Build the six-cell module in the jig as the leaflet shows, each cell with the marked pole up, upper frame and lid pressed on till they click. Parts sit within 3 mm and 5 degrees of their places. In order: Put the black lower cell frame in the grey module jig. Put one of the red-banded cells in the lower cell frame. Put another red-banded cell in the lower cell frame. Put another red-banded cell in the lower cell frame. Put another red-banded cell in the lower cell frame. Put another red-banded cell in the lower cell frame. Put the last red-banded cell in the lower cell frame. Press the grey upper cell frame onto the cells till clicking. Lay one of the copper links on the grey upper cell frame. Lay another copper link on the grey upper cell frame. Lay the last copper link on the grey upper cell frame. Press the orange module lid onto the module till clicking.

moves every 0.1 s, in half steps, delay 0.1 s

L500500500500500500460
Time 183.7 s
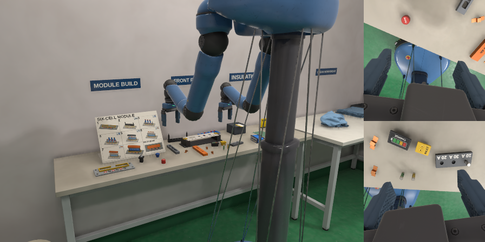C515 R574617690500600500575500566094e599574616 L481604624500600500575500566094e511569554

L497504498500494500460
L492512494500484500460
L486528488500468500500
L479542481500452500466
L479542481500452500500
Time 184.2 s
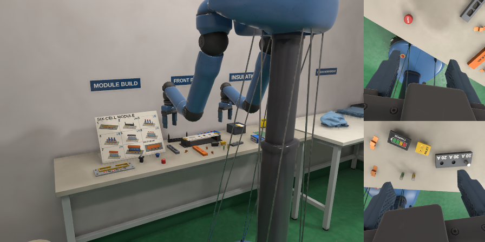C515 R574617690500600500575500566094e599574616 L478609623500600500562500578063e511569553

L485530487500464500500
L493516493500480500500
hold
L500500500
hold
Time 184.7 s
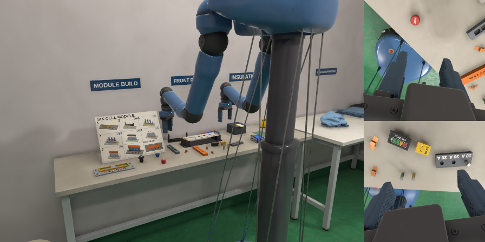C515 R574617690500600500575500566094e599574616 L475615620500600500542500591050e510571550

hold
B501500499
B504499496
B508497491
B513495486
B517494482
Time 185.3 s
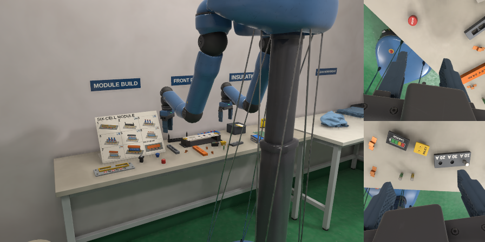C515 R575616691500600500576500565094e599574617 L476614623500600500544500590050e510571552

B520493479
B523491476
B526490472
B528489469
B530489467
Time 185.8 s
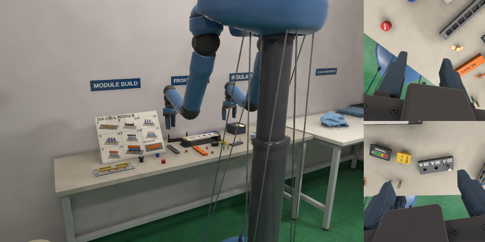C515 R583617702500600500580500559094e602574627 L479615641500600500550500586050e507571570

B532488466
B533487464
B534487463
B534487463
B533487464
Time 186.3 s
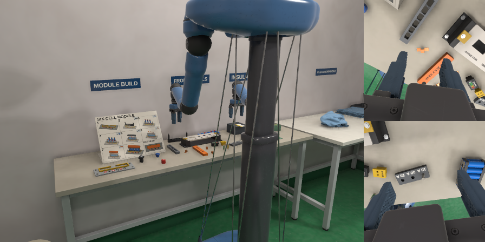C515 R600617718500600500588500548094e609574642 L488615671500600500561500579050e507571598

R501498498 B532487464
B532488465
B530489467
B528490470
B525491473
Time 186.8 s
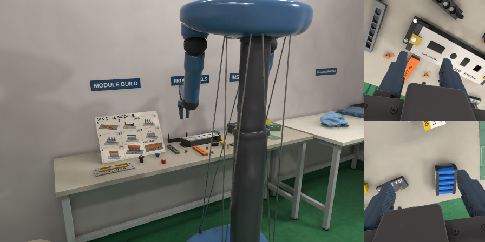C515 R621617733500600500594500535094e617574655 L504615704500600500572500569050e511571626

B522492476
B518493480
B515494484
B512496488
B508498492
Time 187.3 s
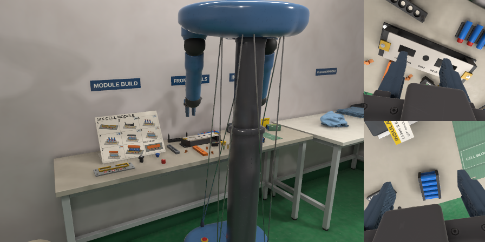C515 R634617741500600500596500527094e623574663 L514615722500600499578500563050e515571643

hold
hold
hold
hold
hold
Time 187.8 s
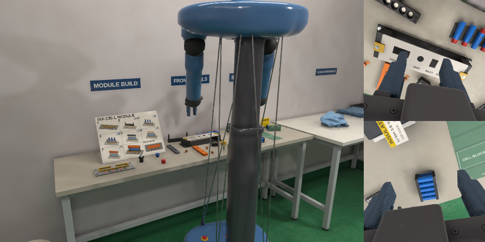C515 R635617742500600500597500525094e624574665 L516615724500600500579500562050e515571646

hold
hold
hold
hold
hold
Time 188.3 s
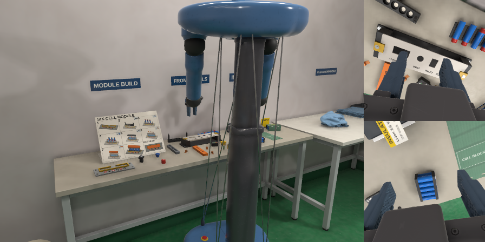C515 R636617742500600500597500525094e624574665 L516615724500600500579500562050e515571646

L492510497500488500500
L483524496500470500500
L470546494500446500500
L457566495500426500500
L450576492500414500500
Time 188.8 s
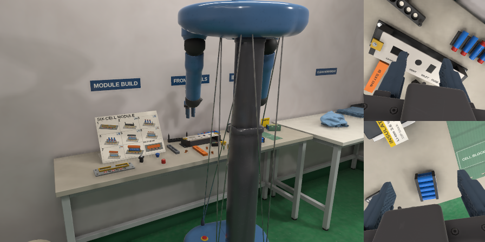C515 R636617742500600500597500525094e624574665 L512620723500600499563500578050e514571644

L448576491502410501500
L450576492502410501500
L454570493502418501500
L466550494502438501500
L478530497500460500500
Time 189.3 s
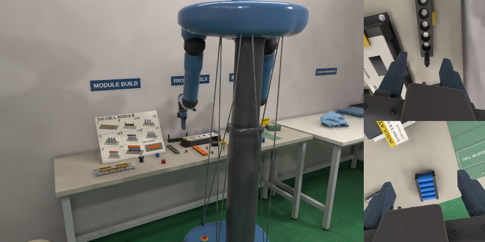C515 R635617742500600500597500525094e624574665 L499641722500600500486500599050e510572643

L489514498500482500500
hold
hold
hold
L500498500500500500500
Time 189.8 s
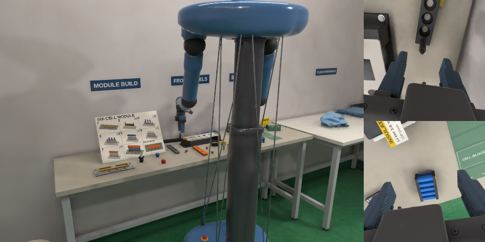C515 R635617742500600500597500525094e624574665 L496646721500600500469500595050e508572644

hold
L486498495
L472496488499502502500
L456496480
L445498475
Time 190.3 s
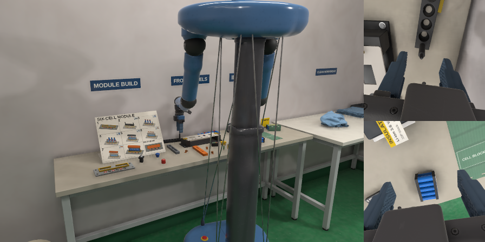C515 R636617742500600500597500525094e624574665 L493645720500600499469500595050e508572643

L451502476
L465504484501498498500
L481504492
hold
hold
